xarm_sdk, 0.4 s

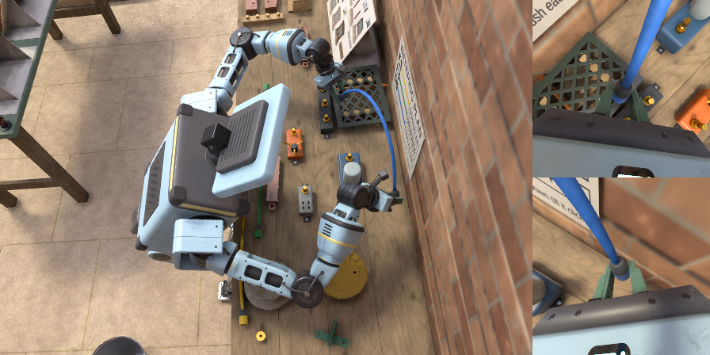R 682 -98 164, 71 24 -67, 59 -72 37, 26. L 554 354 129, 38 -37 -85, -83 -55 -13, 26. Base. Camera 411 -750 1529, -9 49 -87, 99 -2 -11
right.set_servo_cartesian([681.7, -98.1, 164.5, 151.0, -40.3, 59.1])
right.set_gripper_position(201)
left.set_servo_cartesian([553.6, 354.0, 129.3, -171.3, -31.1, -60.9])
left.set_gripper_position(201)
base.move(0.0, 0.0, 0.0)

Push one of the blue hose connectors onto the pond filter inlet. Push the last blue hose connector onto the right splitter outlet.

right.set_servo_cartesian([653.4, 2.4, 167.0, 159.1, -49.6, 44.0])
right.set_gripper_position(3)
left.set_servo_cartesian([536.4, 350.6, 129.2, -174.1, -41.3, -53.1])
left.set_gripper_position(0)
